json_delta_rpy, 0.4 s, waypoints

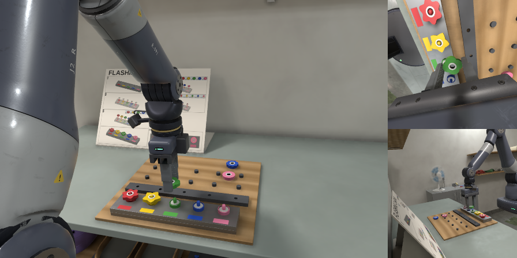R 460 -6 82, 0 0 -100, 100 7 0, 40. Base. Camera -50 -216 417, 90 26 -36, 26 -96 -5

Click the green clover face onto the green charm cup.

{"arm": {"position": {"x": -19.4, "y": -10.1, "z": -12.4}, "rotation": {"roll": 0.0, "pitch": 0.0, "yaw": -5.0}, "grip": 0.00}, "base": {"forward": 0.3, "left": -0.1, "turn_left": 0.1}}
